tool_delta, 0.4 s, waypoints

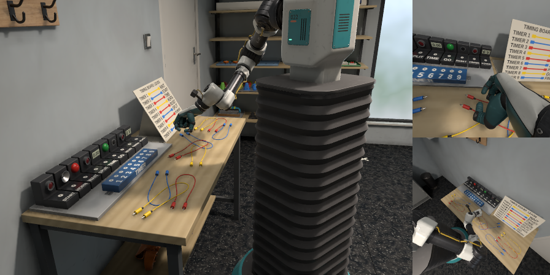R -119 472 1381, -24 92 -32, -80 0 60, 11, tips 17 28 106, 17 66 108, 6 43 74, -10 40 66, -22 39 60. Base. Camera 1307, -1 34 94, 100 3 0

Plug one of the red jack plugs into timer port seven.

R481500564500500499501t500499500i500500500m500500500r500500500l500500500 B500500500
